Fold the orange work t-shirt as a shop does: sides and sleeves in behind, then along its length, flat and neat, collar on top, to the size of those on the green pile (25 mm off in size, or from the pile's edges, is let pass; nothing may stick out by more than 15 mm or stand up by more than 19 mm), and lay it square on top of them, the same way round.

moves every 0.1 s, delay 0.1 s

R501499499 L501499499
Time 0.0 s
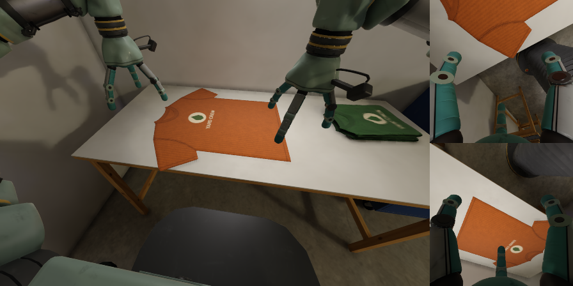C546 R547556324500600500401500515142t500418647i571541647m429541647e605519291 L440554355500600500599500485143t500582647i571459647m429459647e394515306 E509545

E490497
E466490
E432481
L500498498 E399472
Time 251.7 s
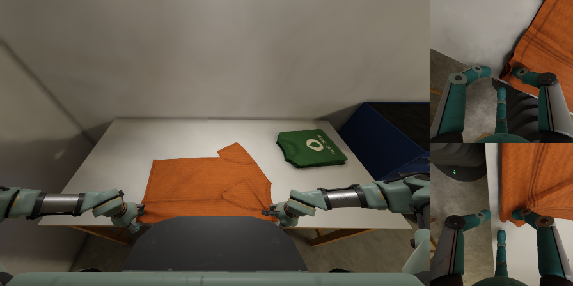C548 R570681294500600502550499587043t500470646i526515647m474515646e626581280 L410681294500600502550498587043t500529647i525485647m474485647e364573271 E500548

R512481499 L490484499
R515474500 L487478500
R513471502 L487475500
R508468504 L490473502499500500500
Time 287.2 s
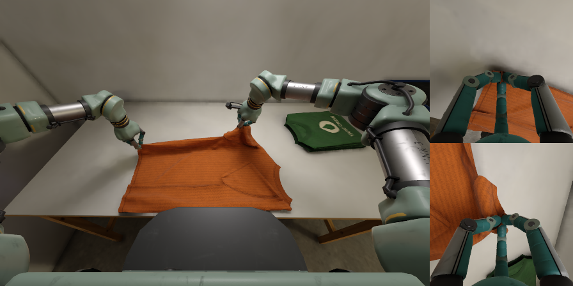C549 R530613380486594531556482581002t500491644i508504644m492505644e591547315 L409629361500599512550490586002t500510643i507497643m493496643e377549295 E500548

R503488474498503498500 L501497490503500500500
R503490474 L501497490503500500500
R503492473498503498500 L501498490503500500500
R504494473 L501498490504500500500
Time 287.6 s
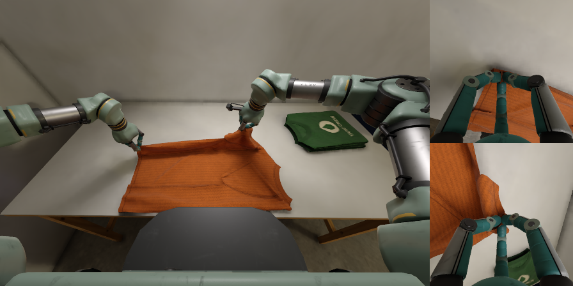C549 R531610372488595530558482579002t500491644i508504644m492505644e595543314 L409629359500599516550487585002t500510643i507497643m493496643e374549292 E500548

R503496473499503499500 L500498490504500500500
R503498473499503499500e508501496 L501499490504500500500
R503501472500504499500 L501500490504500500500
R502504472500504499500 L501501490504499500500
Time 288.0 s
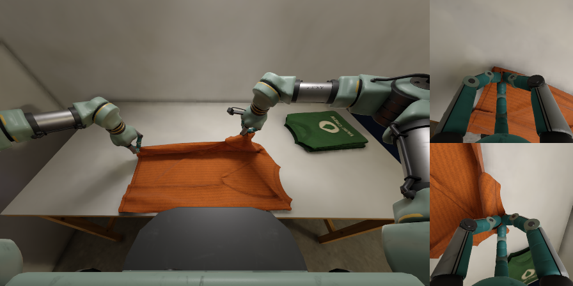C549 R532609363491595529560482578002t500491644i508504644m492505644e598542312 L409629356500598520550483585002t500510643i507497643m493496643e372549288 E500548

R502506472500504499500 L501502490504500500500
R502507473500503499500 L500502491504500500500
R502508474500503499500 L500503491504500500500
R502510475500503499500 L501503492505500500500
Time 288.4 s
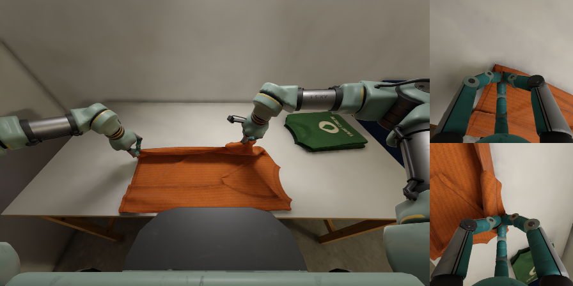C549 R533612354493595530563481575002t500491644i508504644m492505644e601543310 L409630353500597524550479584002t500510643i507497643m493496643e369551285 E500548

R502510477500504499500 L501504492504500500500
R502511478501504499500 L501503493504500500500
R502513479 L501504493503500500500
R502515480502503500500 L501504494503500500500
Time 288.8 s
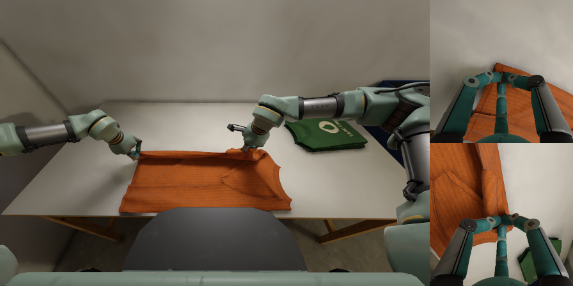C549 R533616347496595531566480572002t500491644i508504644m492505644e602544310 L409632351500596529550475583002t500510643i507497643m493496643e367552282 E500548

R502516482502503500500 L500504494503500500500
R502516484502503500500 L501504494503500500500
R502517486502503500500 L500504495503500501500
R502517488502503500500 L501504495503500500500
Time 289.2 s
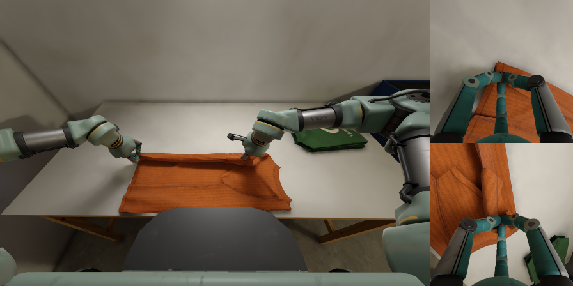C549 R534621342497594533568478570002t500491644i508504644m492506644e602548310 L409634350500595532550472582002t500510643i507497643m493496643e366553280 E500548

R501517490502503500500 L501504496503500500500
R501517492502502500500 L501504496
R501516493502502499500 L500504496502500500500
R501516494502502499500 L500504496502500500500
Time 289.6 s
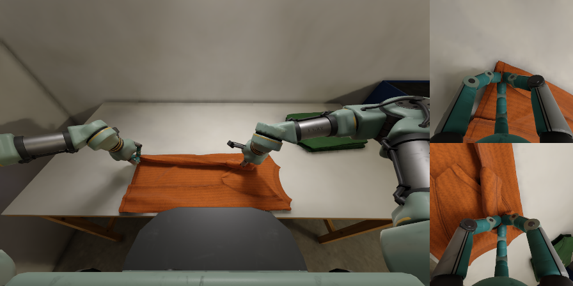C549 R534627339498594535570476567002t500491644i508504644m492506644e602552310 L409636349500594535550470581002t500510643i507497643m493496643e365555279 E500548

R501515495502502499500 L501504497502500500500
R501514496 L501504497502500501500
R501510497501501500500
hold
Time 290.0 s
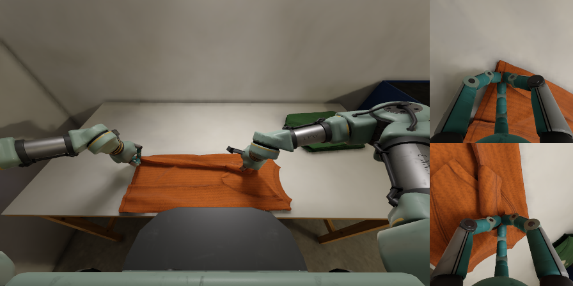C549 R534633338500593537571474565002t500491644i508504644m492506644e601555311 L409637348500593537550468581002t500510643i507497643m493496643e365556278 E500548

L501499499501500500500
hold
hold
hold
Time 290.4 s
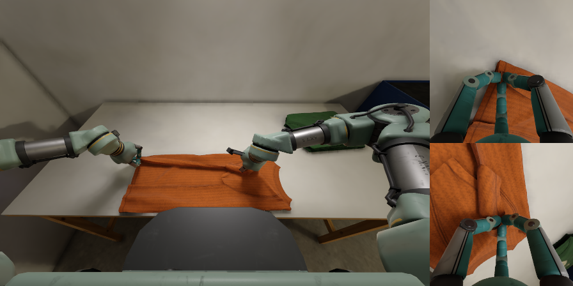C549 R534633338500593537572474565002t500491644i508504644m492506644e601556311 L409638348500593537550468580002t500510643i507497643m493496643e365556278 E500548

R501499498499500500500 L500499498499500500500m522512484
R501499497498500500500t500510494i485492489m516490488 L500499497498500500500t500490494i486507489m515508489
R501500496497500500500t500494500i502502498m498500498 L500499496497500500500t500504500i502498499m499499499
R501500496496500500500t500481502i516510502m484508502 L501499495497500500500t500516503i515490503m485491503
R501500496496500500500t500479503i519512503m481510503 L500499495497500500500t500518503i517488504m482489504
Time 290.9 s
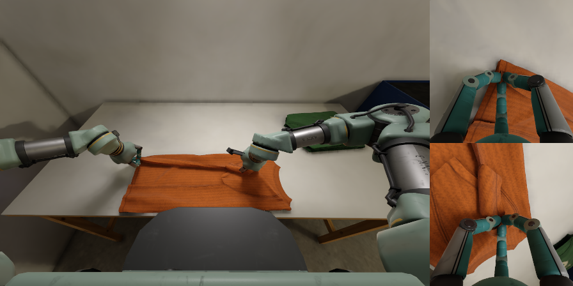C549 R534634337500594535572476565003t500490644i508503643m492505644e601556311 L409638347500593536550469581003t500511643i508497643m492496643e365556278 E500548

R500500496496500500500t500484503i517511504m483510504 L500499495497500500500i516490504
R500500496496500500500t500494501i508505502m492505501 L500499496497500500500t500505501i507495502m493496502
R500500496496500500500i502502501 L501499496497500500500i502499500m498499500
R501501496496500500500 L501499496497500500500
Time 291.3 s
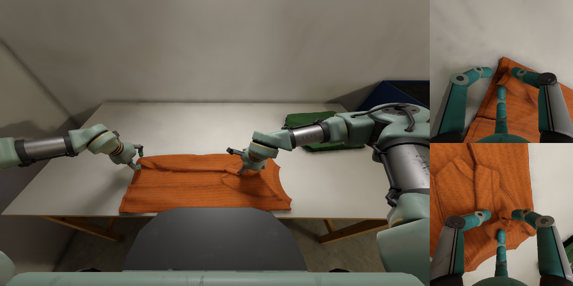C549 R534634336500595531572479566044t500470647i526515647m474515647e601556311 L409638346500595532550472582041t500529646i524486647m476486647e365556278 E500548

R501501496496500500500 L501499495497500500500
R501501496496500500500 L500499495497500501500
R501500495496500500500 L500499495497500501500
R501499490495500500500 L499499492497500500500
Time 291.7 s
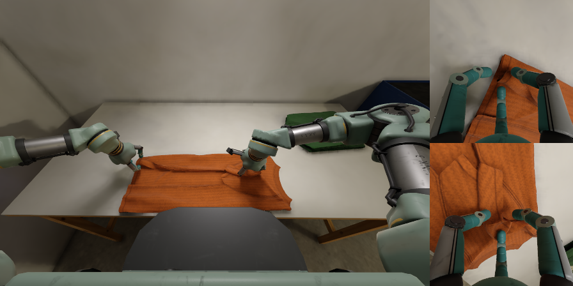C549 R534635335500596527572482567045t500470647i526515647m474515646e601556311 L409638345500596529550475583040t500528647i524486646m476486646e365555279 E500548

R501498485495500500500 L498498488496500500500
R501496482494500500500 L496496485496500500500
R500495480493500500500 L495494485495500500500
R500493480493500500500 L494492487495500500500
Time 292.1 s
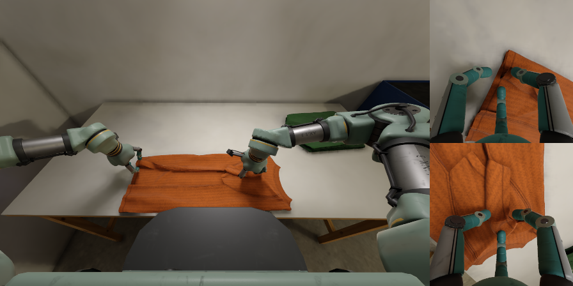C549 R534635331500598521572485568045t500470647i526515647m474515646e601556311 L408638342500597525550478584040t500528647i524486646m476486646e365555278 E500548

R500491480493500500500 L493491491495500500500
R498486482494500500500e501497500 L491488494496500500500e499491498
R496482483495500500500e498491502 L490485497497500500500
R493477484495500500500 L488481497497500500500
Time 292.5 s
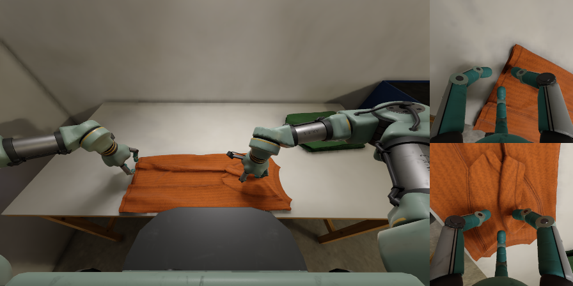C549 R534632325500599513572491569045t500470647i526515647m474515646e601555311 L406636338500598520550483585040t500528647i524486646m476486646e363553276 E500548

R491474485496500500500 L488478498497500500500
R489474486496500501500 L489476498496500500500
R488475487496500502500 L492475499496500500500
R487477487497500503500 L495476499496500500500
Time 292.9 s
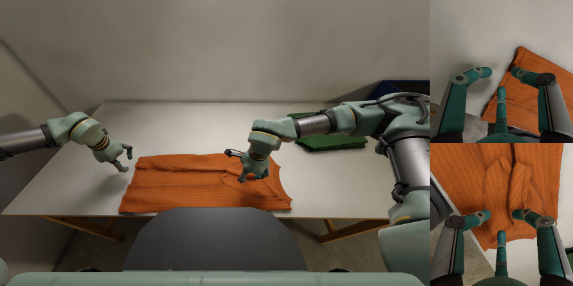C549 R531624320500600508572494569045t500470647i526515647m474515646e599550312 L402629338500599516550486585040t500528647i524486646m476486646e362550273 E500548

R486478488497500504500 L499476500496500500500
R485479488498500504500 L500477501496500501500
R484479488498500505500 L501477503495500501500
R482480489498500505500 L501478504495500500500
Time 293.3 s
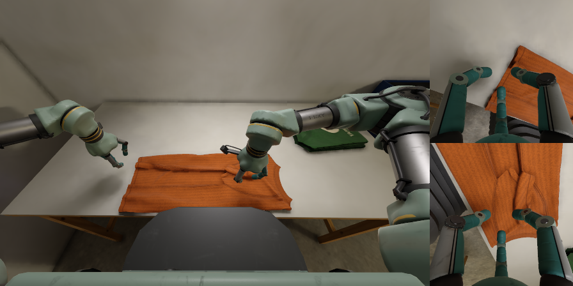C549 R526617316496600505572499570045t500470647i526515647m474515646e598547313 L400622338500599512550490586040t500528647i524486646m476486646e363547273 E500548

R482481490498500504500 L501478504495500500500
R481483491498500504500 L501478505496500500500
R481484492498500504500 L501479506496500500500
R481485492498500504500 L501480507496500500500
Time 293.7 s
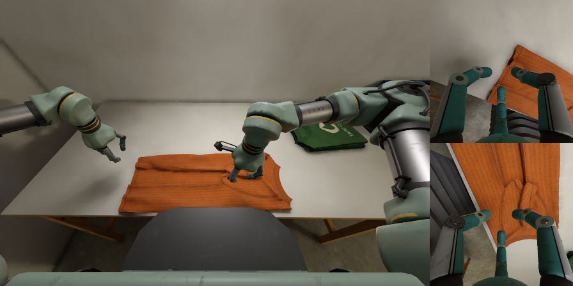C549 R520611313491600503572504569045t500470647i526515647m474515646e594545314 L400615339500600506550495586040t500528647i524486646m476486646e364543276 E500548

R481486493498499503500 L501482506496500500500
R482488494498499503500 L501483506496500501500
R484489496499500503500 L501484505e508487510
R489492497 L502489503498500500500e507490509
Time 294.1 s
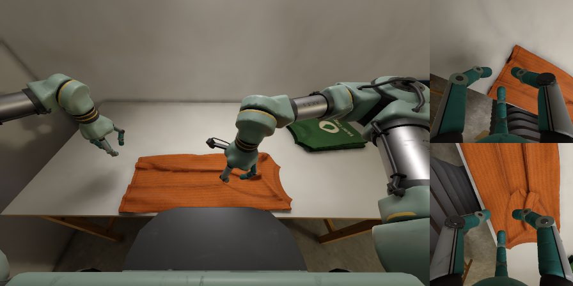C549 R513607311488599501571508570045t500470647i526515647m474515646e590544316 L400610342500600502550499587040t500528647i524486646m476486646e366540279 E500548

Le504494505
L501497499
hold
hold
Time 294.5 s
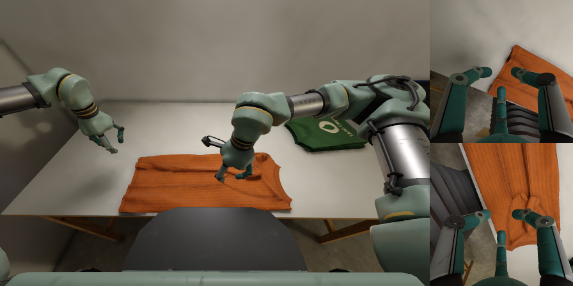C549 R510605310486599500571510569045t500470647i526515647m474515646e588544317 L400608343500600500550500587040t500528647i524486646m476486646e368538281 E500548

hold
R506500505499497500500t500496500i504502500m497502500
R512501511498494499500
R518503517497491499500
R521504520497489498500
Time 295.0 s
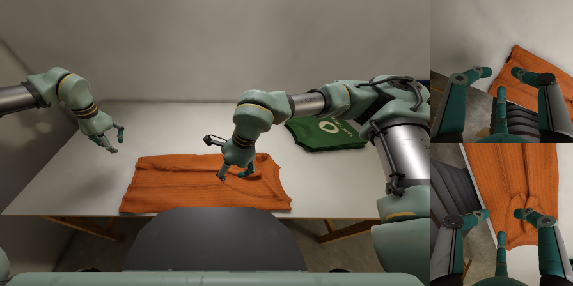C549 R512605312486599498569511572051t500467647i529517647m471517646e590544316 L400607343500600500550500587040t500528647i524486646m476486646e368538281 E500548

R522506522496488498500m499500500
R522507523496487498500
R521509524496486498500
R521511524496485498500
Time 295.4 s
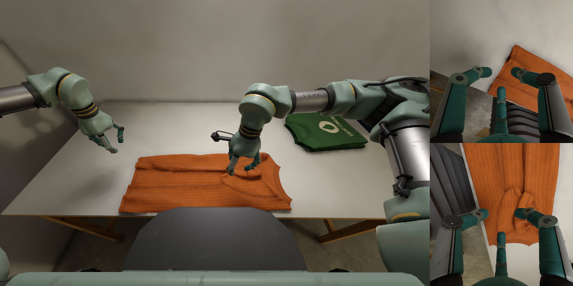C549 R519608320489599492558513580053t500466647i530517647m470517646e594543314 L400607343500600500550500587040t500528647i524486646m476486646e368538281 E500548

R520513524496485497500
R518515525496485497500
R515517525496485498500
R513518525495485499500
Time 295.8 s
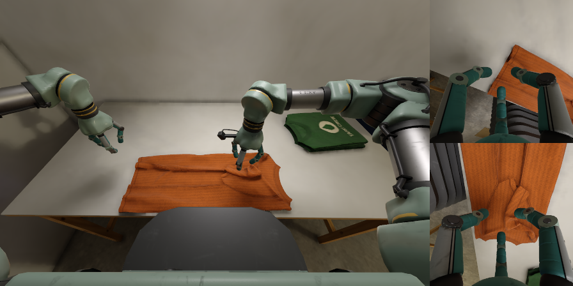C549 R525613328494599486544516588053t500466647i530517647m470517646e595544314 L400607343500600500550500587040t500528647i524486646m476486646e368538281 E500548

R512521525495486501500
R511523526496487502500
R510527524497488503500
R508529521497489503500
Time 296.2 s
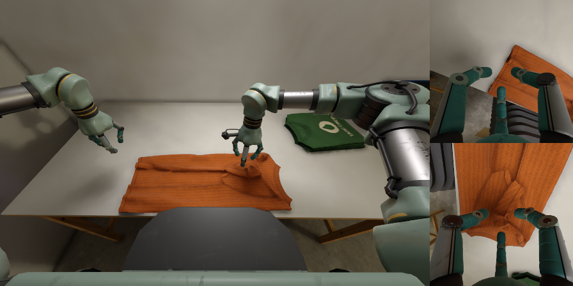C549 R529620336496598479530521593053t500466647i530517647m470517646e592546315 L400607343500600500550500587040t500528647i524486646m476486646e368538280 E500548

R506529516497490503500
R504529510497491503500
R503527505498494502500
R502527500
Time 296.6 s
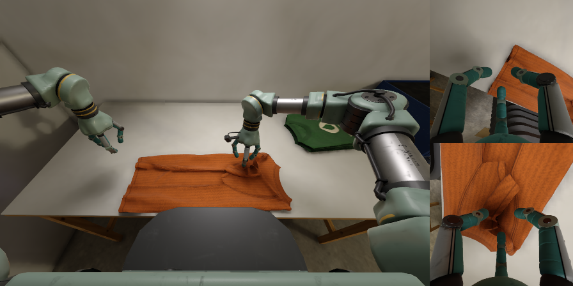C549 R530630342495597475518526595053t500466647i530517647m470517646e589552317 L400607343500600500550500587040t500528647i524486646m476486646e368538280 E500548

R500525498
R500523495
R499515494
R499508491
